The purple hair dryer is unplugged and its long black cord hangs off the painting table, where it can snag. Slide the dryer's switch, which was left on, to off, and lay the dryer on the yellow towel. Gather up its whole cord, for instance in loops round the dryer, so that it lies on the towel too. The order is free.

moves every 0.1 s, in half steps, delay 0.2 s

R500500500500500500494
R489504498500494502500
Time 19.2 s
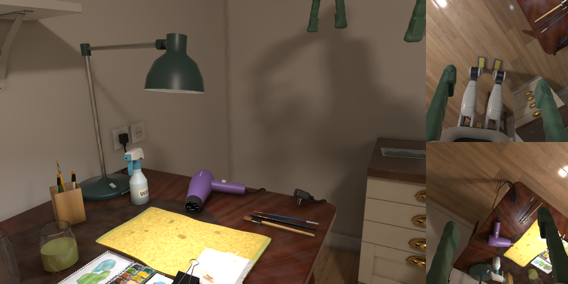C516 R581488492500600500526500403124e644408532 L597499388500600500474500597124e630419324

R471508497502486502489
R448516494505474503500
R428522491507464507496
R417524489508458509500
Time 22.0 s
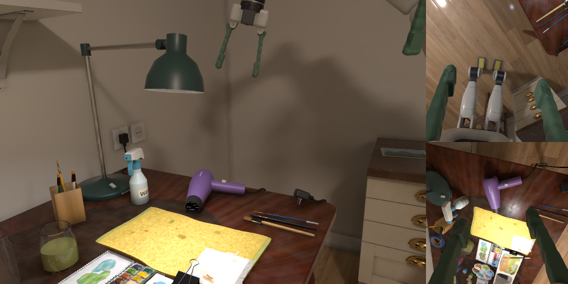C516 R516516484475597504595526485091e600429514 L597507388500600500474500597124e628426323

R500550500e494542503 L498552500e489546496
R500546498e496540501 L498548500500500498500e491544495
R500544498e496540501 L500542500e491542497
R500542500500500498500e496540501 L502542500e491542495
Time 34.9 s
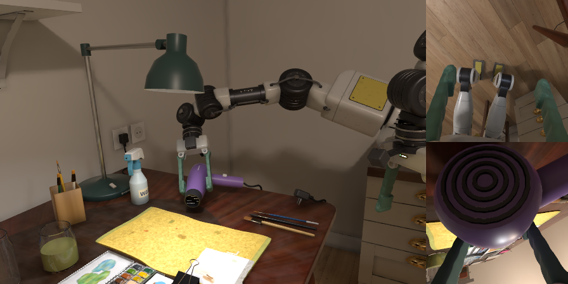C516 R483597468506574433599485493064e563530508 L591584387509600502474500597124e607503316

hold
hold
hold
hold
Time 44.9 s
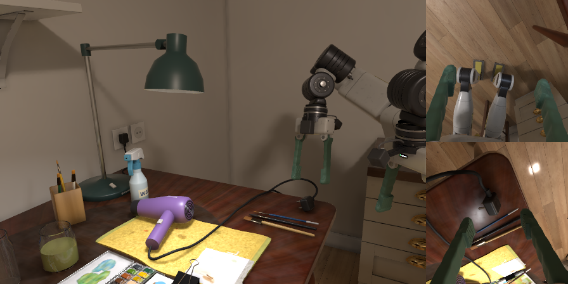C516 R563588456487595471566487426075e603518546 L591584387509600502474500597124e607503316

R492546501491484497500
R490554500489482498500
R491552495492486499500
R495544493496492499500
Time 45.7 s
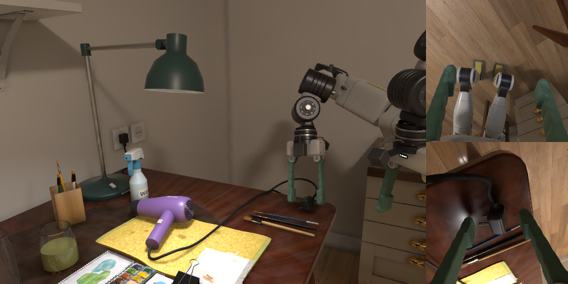C516 R561605454494593463576480438071e600528548 L591584387509600502474500597124e607503316

hold
R500502500
R500500500500500500480
hold
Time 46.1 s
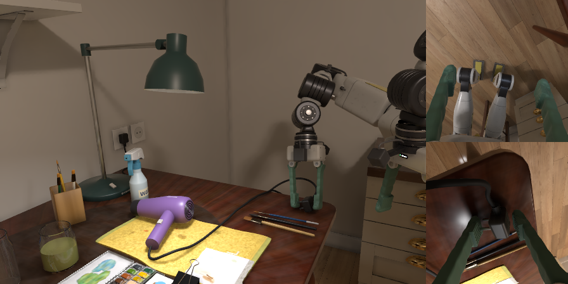C516 R560607454494593464576481437050e599528547 L591584387509600502474500597124e607503316

hold
R500500500
hold
hold
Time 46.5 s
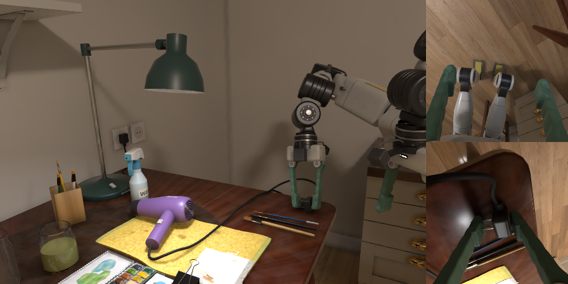C516 R560607454494593464576481437040e599528547 L591584387509600502474500597124e607503316

hold
hold
hold
hold
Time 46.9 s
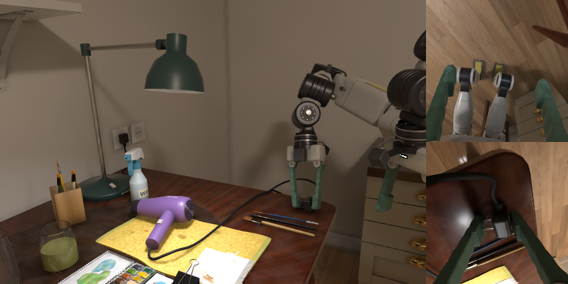C516 R560607454494593464576480437040e599528547 L591584387509600502474500597124e607503316

R500496500
R500488500
R500476500
R500462500
R500458500
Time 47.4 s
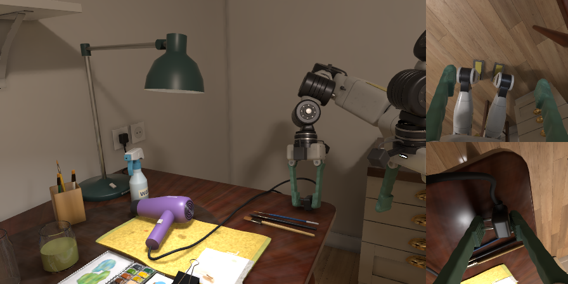C516 R560604454494593463576480437040e599527547 L591584387509600502474500597124e607503316

R500464500
R500476500
hold
hold
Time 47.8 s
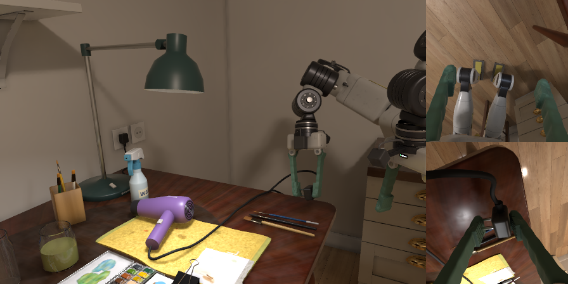C516 R560597454494593464576481437040e601524547 L591584387509600502474500597124e607503316

hold
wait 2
R488494516
R475488536
R461480559
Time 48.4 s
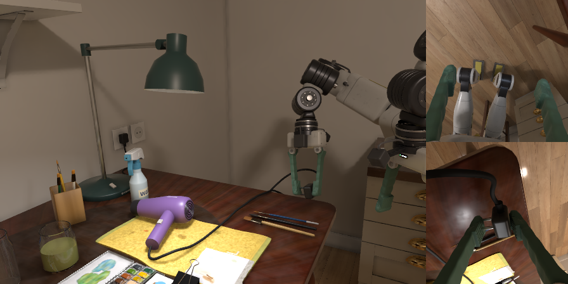C516 R560597454494593464576481438040e601525547 L591584387509600502474500597124e607503316

R449476573
R441474576e521482505
R434474571e519458493
R422474557e500450478
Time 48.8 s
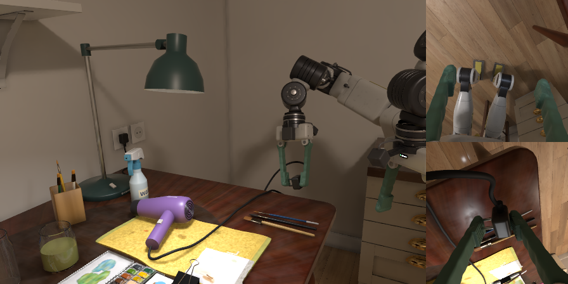C516 R551593467494593463576479438040e605526550 L591584387509600502474500597124e607503316

R411480540e478452465
R407486517503506504500
R412488496501512506500
R423490476498520511500
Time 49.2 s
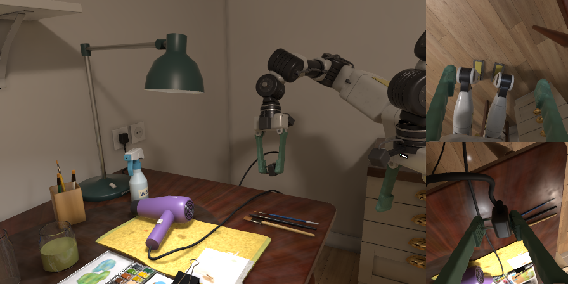C516 R535588478494593463575480438040e602516544 L591584387509600502474500597124e607503316

R435492460496528515500
R443492450497534517500
R447492448497534517500
R449492445496534515500
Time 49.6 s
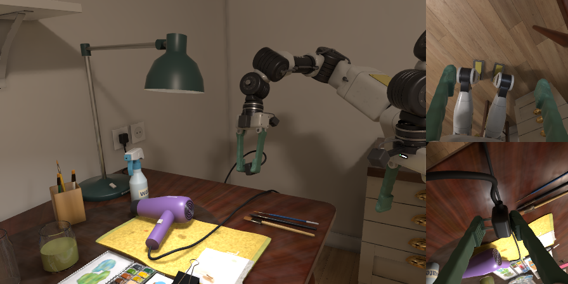C516 R519586472482592464566484426040e597514539 L591584387509600502474500597124e607503316

R449492445494536515500
R449492445494536515500
R449492445497534517500
R449492445497534517500e462490455
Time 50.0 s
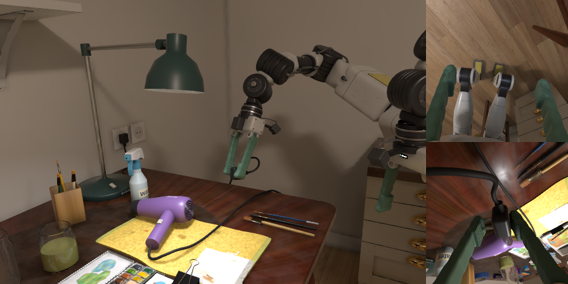C516 R508585462464588469546488412040e592512533 L591584387509600502474500597124e607503316

R449492447496534515500e460490450
R445494450496532515500
R441494451496530515500
R432500452494522513500e450514443
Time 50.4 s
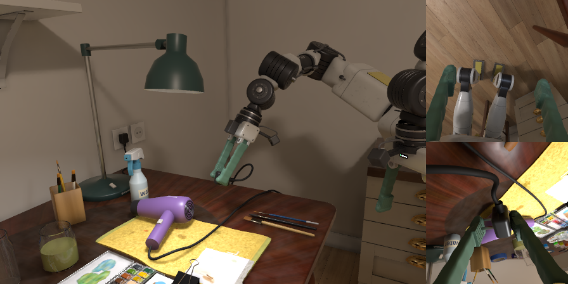C516 R497583451448583478524490403040e583508522 L591584387509600502474500597124e607503316

R418506456494512511500e442544457
R407514464494504511500e441558463
R403514463494500511500e446562464
R401514463494500511500e453554459
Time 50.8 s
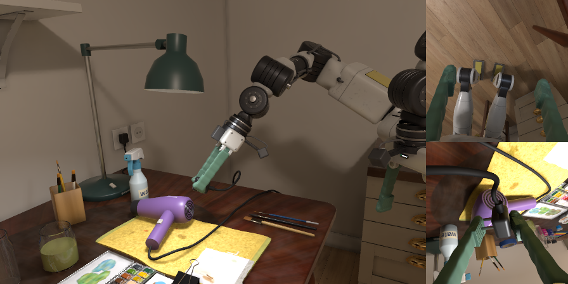C516 R481584441439577483511487401040e572515510 L591584387509600502474500597124e607503316

R401516465494500511500e456552454
R406518468494498511500e463552459
R415522473494498511500
R428528481494500511500
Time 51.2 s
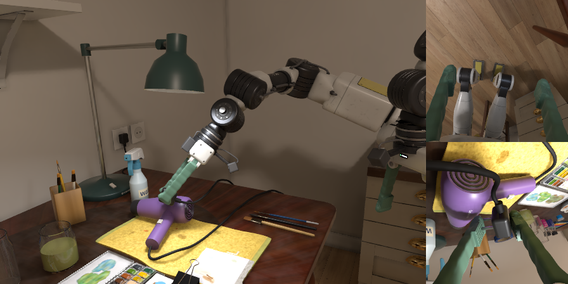C516 R460587433434572480512484402040e562526500 L591584387508600502474500597124e607503316

R439530485494500511500
R450534490494498511500e482544489
R456536493493498509500e485556496
R469536495495500507500e488550498
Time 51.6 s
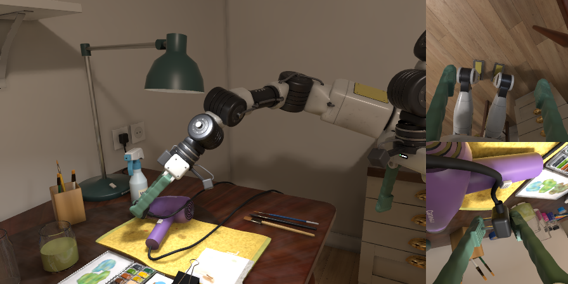C516 R445593429429567477513480403040e557534494 L591584387508600502474500597124e607504316

R482532499
R495526497
R500514500
R500508500
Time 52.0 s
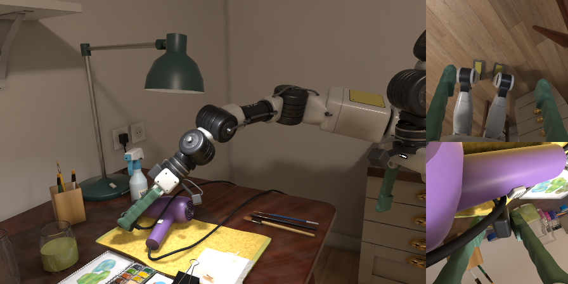C516 R440601428427564475514478403040e555542493 L591584387509600502474500597124e606503316

R500504500
hold
hold
hold
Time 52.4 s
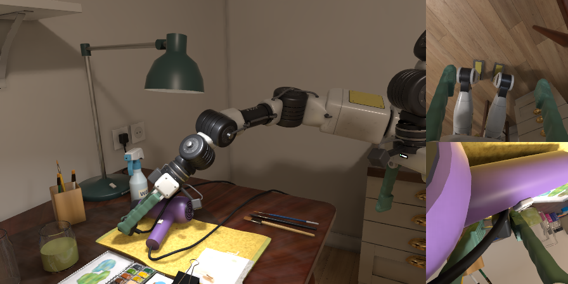C516 R440602428427564475514478403040e555542493 L591584387509600502474500597124e606503316

hold
R500500500500500502513
R500500500500500502518
hold
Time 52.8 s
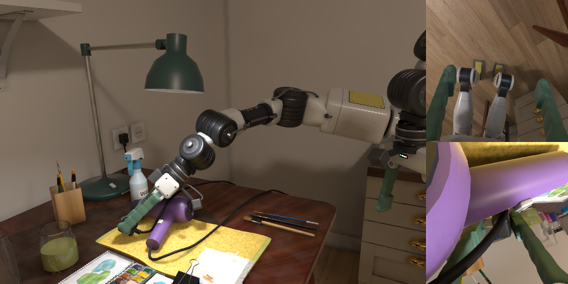C516 R440602428427564475514478403040e555542493 L591584387509600502474500597124e606503316

R500500500
R504492501
R511480502
R517464505
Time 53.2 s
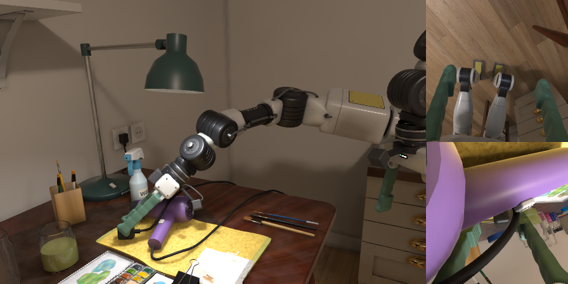C516 R440602428427563475515478403058e556542494 L591584387509600502474500597124e606503316

R524450508
R530446511
R538446512
R553454518
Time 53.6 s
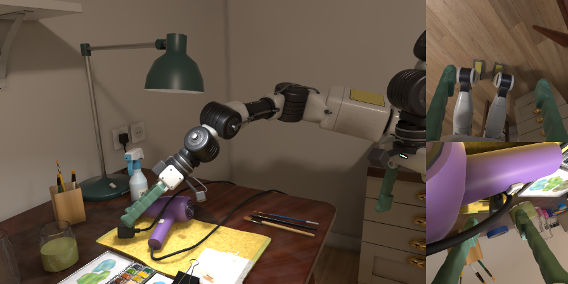C516 R444594430426563475515478403058e558536499 L591584387509600502474500597124e607503316

R570462521
R585468525
R593470526e537488567
R597470525
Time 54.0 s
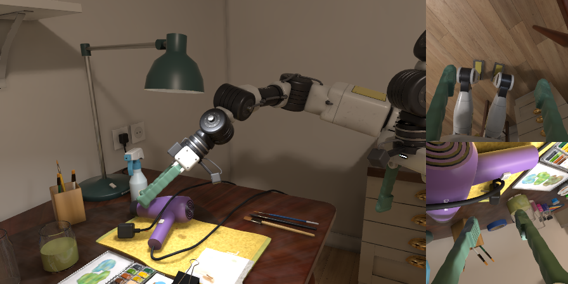C516 R457584434426563475515478403058e565531511 L591584387509600502474500597124e606503316

R596474529
R589478534503496495500
R580486544507490493500
R565500563513480490500
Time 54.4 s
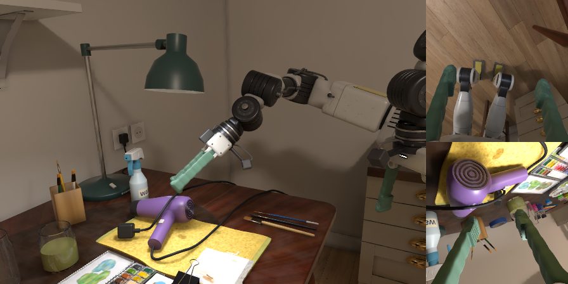C516 R477578439426563475515479403058e573528524 L591584387509600503474500597124e606503316

R549512579520472485500e546516561
R539520593523466482500e541522552
R534524596525464482500
R532526598525464482500
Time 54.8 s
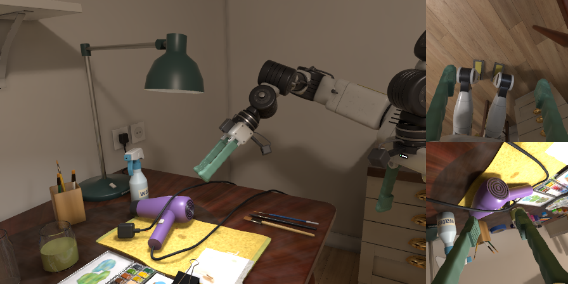C516 R490579454436571471529488405058e583531536 L591584387509600502474500597124e607504316

R534524598525464482500
R534524598525464482500e524480512
R532524598527464481500e521464503
R532522598527464481500e517452493
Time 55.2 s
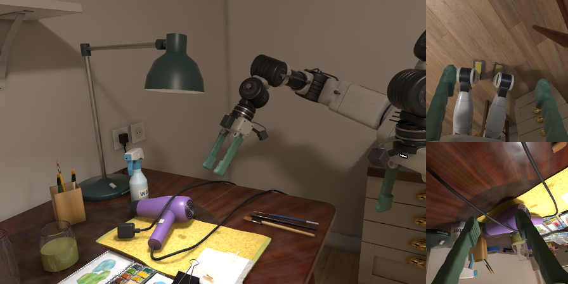C516 R498584474453583470553499415058e590531542 L591584387509600502474500597124e607504316

R534522598527464481503e512448486
R532522598526466484500e511444480
R529522595526468484500e508440472
R525518579522474486500e501448469
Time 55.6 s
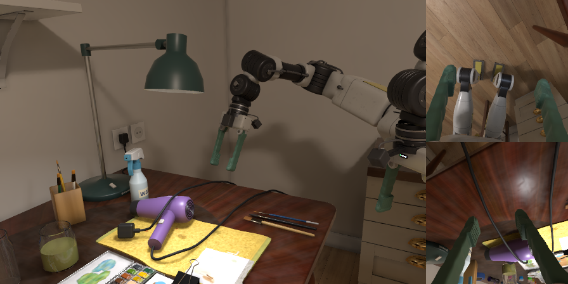C516 R505589495472593476574505433058e594521541 L591584387509600502474500597124e606503316

R517510556517480489500e500460474
R511506531509490494500e497478484
hold
R500502500502500500500
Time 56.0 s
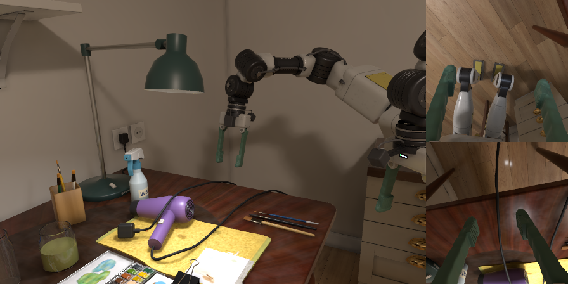C516 R510592510484598485585505447061e594513536 L591584387509600502474500597124e607503316

hold
hold
hold
R505522503496502499484e506508509
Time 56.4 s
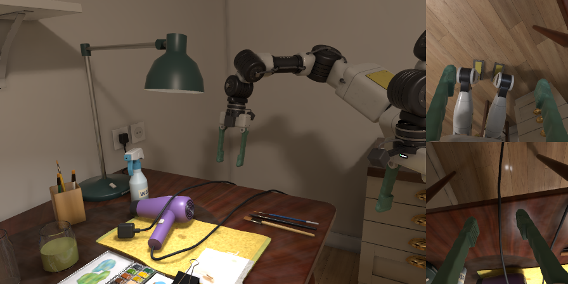C516 R510592511485598486585506448061e594513536 L591584387509600502474500597124e606503316

R509546505489506498479e509520521
R511566508487508496500e511536531
R511570508488508498500
R509564507490504500500
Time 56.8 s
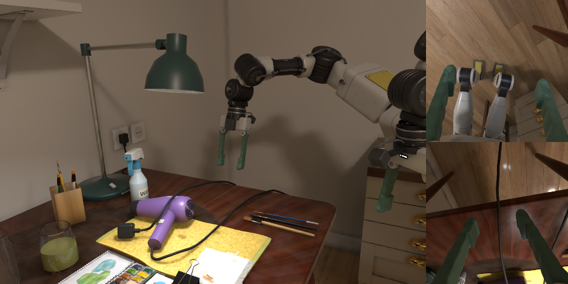C516 R511598511485597481584502445061e595517539 L591584387509600502474500597124e607503316

R503552504
R500542500500500500475
R500536500500502500468
R500524500
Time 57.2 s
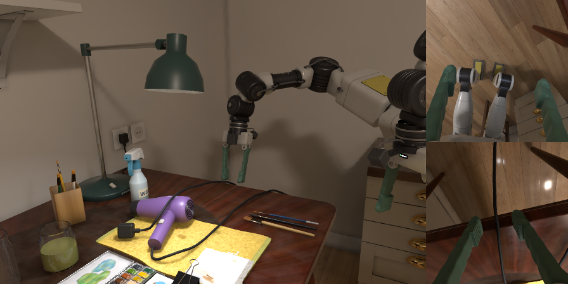C516 R512611512486596476582498443035e596524543 L591584387509600502474500597124e607503316

R500512502500500500500
R500502500
hold
R500500500500500500490
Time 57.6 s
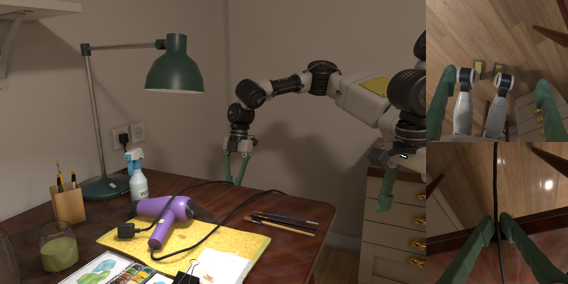C516 R512616512486596476582498443010e595526544 L591584387509600502474500597124e607503316

hold
hold
hold
hold
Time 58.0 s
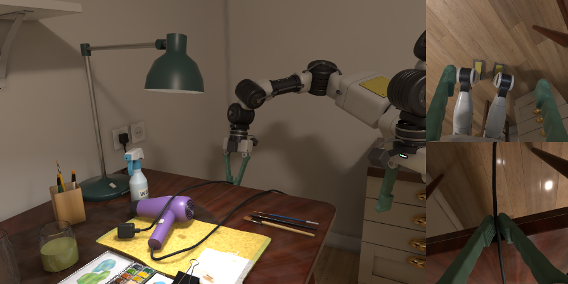C516 R512616512486596476582498443004e595526544 L591584387509600502474500597124e607504316

hold
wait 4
R500482500504500499500
R500462500508500501500
R501442496512500502500
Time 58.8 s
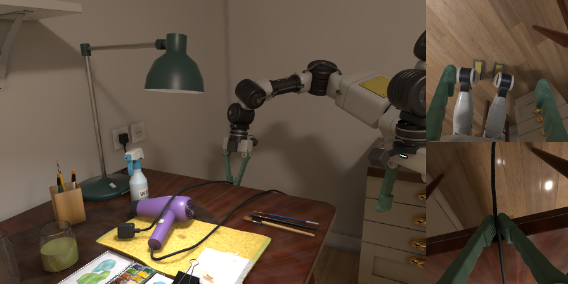C516 R512615512486596477582498443003e595525544 L591584387509600502474500597124e607504316

R500430490516498501500
R497420478522492500500
R494416464527488502500e487418433
R492418451529484503500e489410419
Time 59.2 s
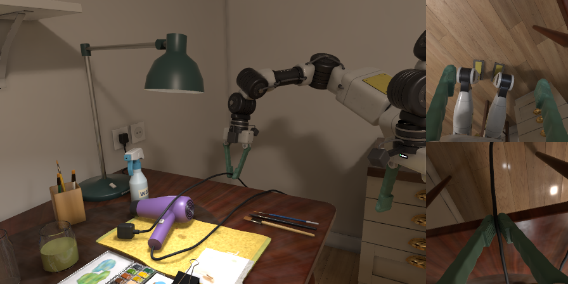C516 R512602511484598486583505444003e595514537 L591584387509600502474500597124e607503316

R491422443527480504500e490418414
R494434436525474504500
R499446427523470506500
R505456420519464507500e503464453
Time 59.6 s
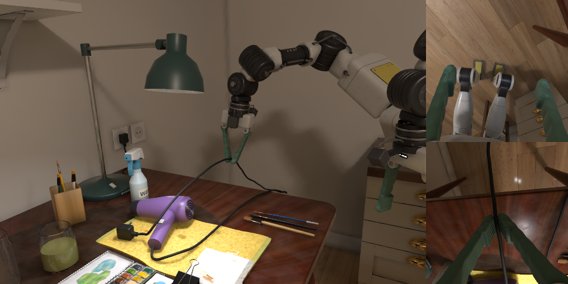C516 R511585500482598504589518458003e593497520 L591584387509600502474500597124e606503316

R512462411515460508500
R516470408513458508500
R517474406512458510500
R517474406512456510500e506482475
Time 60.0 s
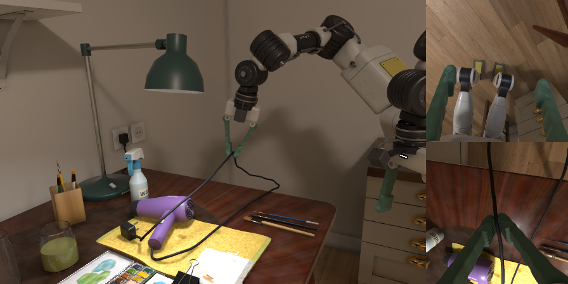C516 R512576483474596513595527486003e594490510 L591584387509600502474500597124e607503316

R517472406512458510500e495494479
R517474406511458508500e481506483
R516476408512458510500e471514484
R511480415512456510500e468518487
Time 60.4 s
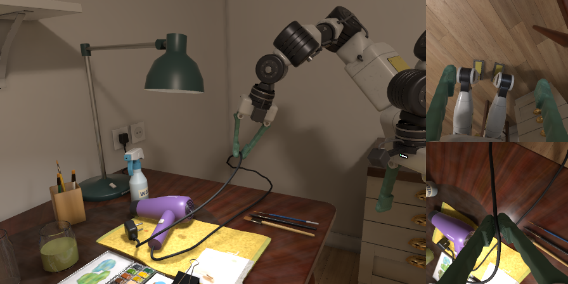C516 R516570462463592512592534519003e593488505 L591584387509600502474500597124e607504316

R504484422512452510500e470520489
R496490434516446510500e472520490
R487498443520442511500e477518494
R480502451522438513500e481516495
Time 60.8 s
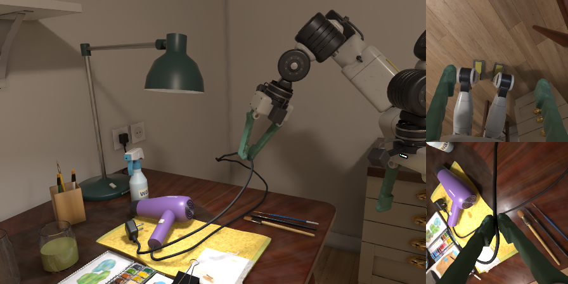C516 R517566445453588506577537552003e587491502 L591584387509600502474500597124e607504316

R477504455526436512500e484514499
R475504459529436514500e486514498
R473506458529436516500e486514500
R473510458527440516500e482520499
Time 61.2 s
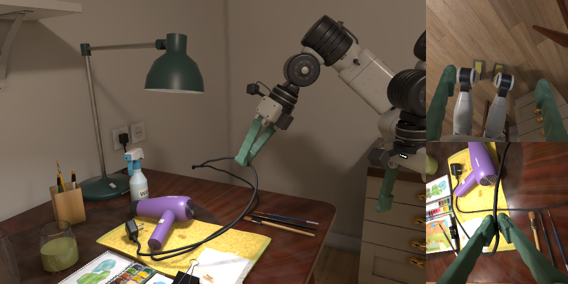C516 R513567434445583499542529586003e583494501 L591584387509600502474500597124e607503316

R469514458525446516500e475526498
R462526455521456515500e462538492
R454536451514466514500e451554487
R447548450506476513500e441574485
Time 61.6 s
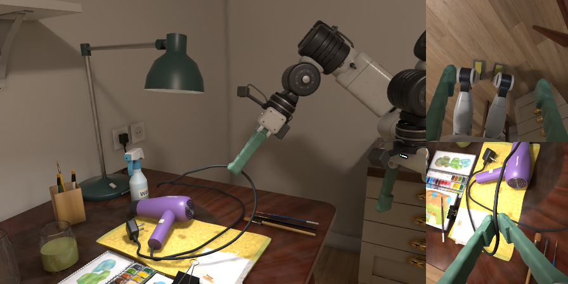C516 R507569426438578491500512599003e577500499 L591584387509600502474500597124e607503316

R442558455502484510500e439586485
R440564465497492507500e447582488
R444568477494496503500e461572494
R448568490492502501500e471560498
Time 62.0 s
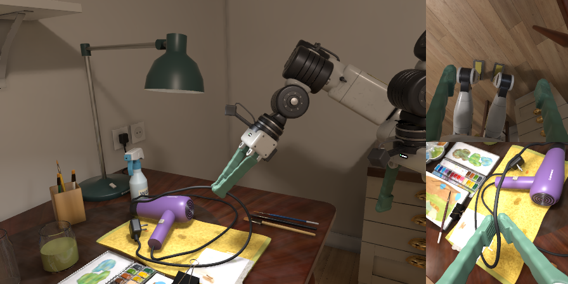C516 R495580415435574484484507598003e565516496 L591584387508600502474500597124e607503316

R454566501491506497500e480550503
R464554506495506497500e486538500
R475538508497504496500e487530496
R488518504e492520499
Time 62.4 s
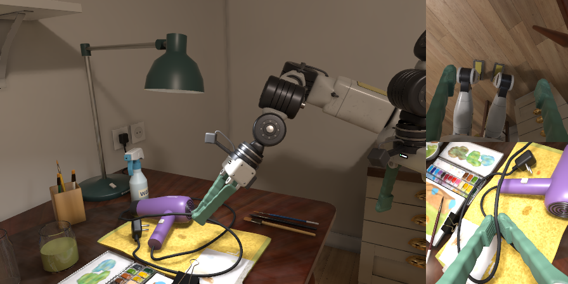C516 R484595414435574482486512598003e560527495 L591584387509600502474500597124e607504316

hold
R500498500
hold
R500502500500502500500
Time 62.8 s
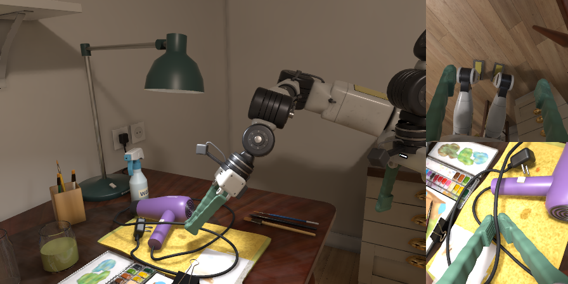C516 R482598415436575483488512598003e559529495 L591584387509600502474500597124e606503316

R509502503498504498500
R519504505495508495500
R532506511494512491500
R541510514496516488500
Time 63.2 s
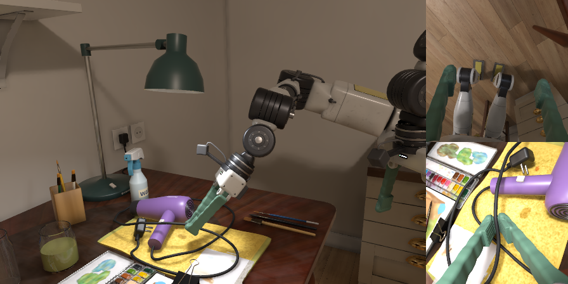C516 R483598415436575483490514599003e559529495 L591584387509600502474500597124e606503316

R543512517498518486500
R543514517497518484500
R541514518496518485500
R537514516496516486500e506484499
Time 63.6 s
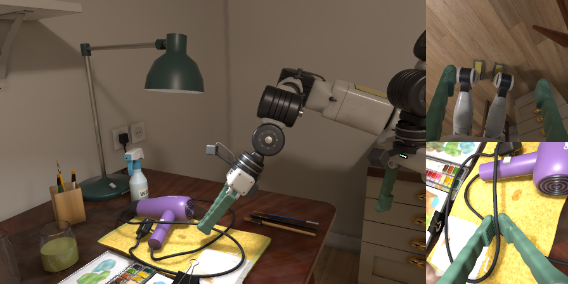C516 R492601418441580488503517598003e560527495 L591584387509600502474500597124e606503316

R529512514498512490500e506484497
R519508507499508492500
R511504504
hold
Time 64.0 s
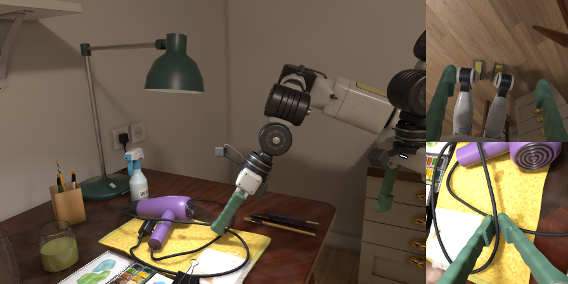C516 R499603421446584492515519597003e561525495 L591584387509600502474500597124e607504316

hold
hold
R499502504502500500500
R498502512504498497500
R497500521507496495500
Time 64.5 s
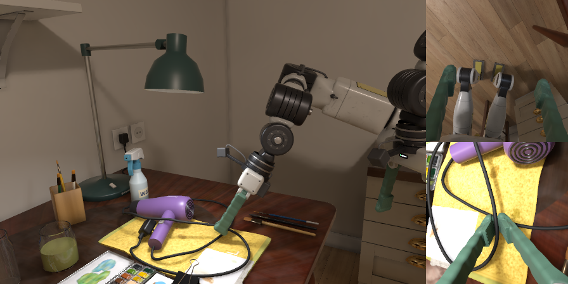C516 R499604422448585492516519597003e561525495 L591584387509600502474500597124e607504316

R497500529509494494500
R497502531511494494500e507486503
R497502529512496496500e510474496
R498500523510496496500
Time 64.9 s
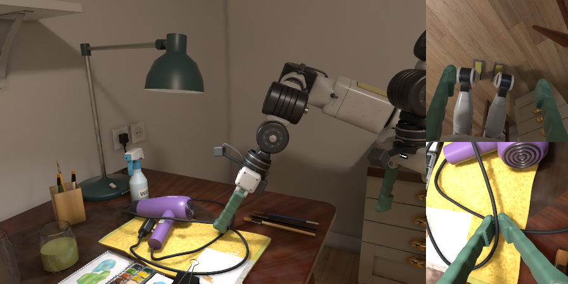C516 R499604427451587495513513598003e562523496 L591584387509600502474500597124e607504316

R499500516508496497500
R500500510
hold
hold
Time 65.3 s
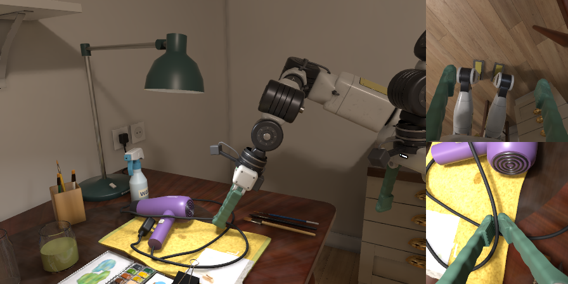C516 R498604431453588499511507599003e563521496 L591584387509600502474500597124e606503316

hold
R500500500500500500512
R500500500498500500525
hold
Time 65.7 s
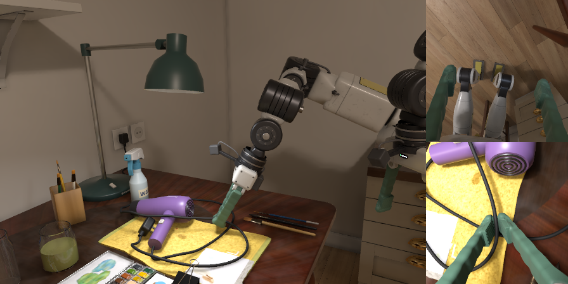C516 R498604431453588499511507599003e563520496 L591584387509600502474500597124e606503316

R500498500498500500527
hold
R500498500
R502492500
